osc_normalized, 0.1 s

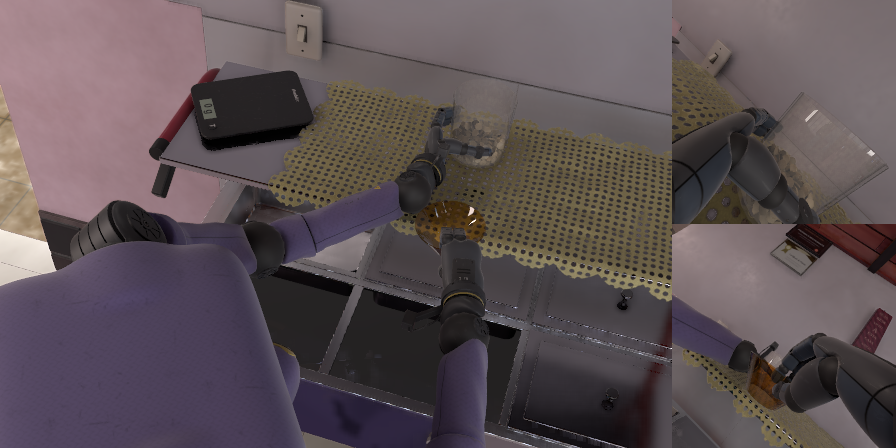R 527 256 1287, 29 71 -64, 25 59 77, 0, tips 17 35 104, 26 48 106, 7 48 106. L 688 536 1265, 99 12 -11, 12 -99 -1, 83, tips 17 17 101, 26 -98 103, 7 -98 103. Camera 44 -616 2379, 22 65 -73, 95 -30 2

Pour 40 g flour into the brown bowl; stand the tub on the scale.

[0.000, 0.000, 0.000, 0.000, 0.000, 0.000, 0.99, 0.000, 0.000, 0.000, 0.000, 0.000, 0.000, 0.000, 0.000, 0.000, 0.000, 0.000, 0.000, 0.000, 0.000, 0.000, -1.00, 0.005, 0.018, -0.007, 0.000, -0.020, -0.013, 0.000, -0.019, -0.013]
